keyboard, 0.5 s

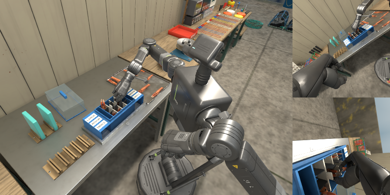R -122 746 776, -48 87 10, -15 2 -99, 16, tips 14 21 125, 16 60 126, 6 44 66, -10 42 59, -21 41 54. L 126 516 294, 0 100 0, 83 0 -56, 9, tips 15 -30 124, 16 -65 126, 6 -43 74, -10 -40 66, -21 -40 59. Base. Camera 1753, 5 68 73, 100 -7 0

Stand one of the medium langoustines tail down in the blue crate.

R> d4 r42 w2 k1 l4 x1
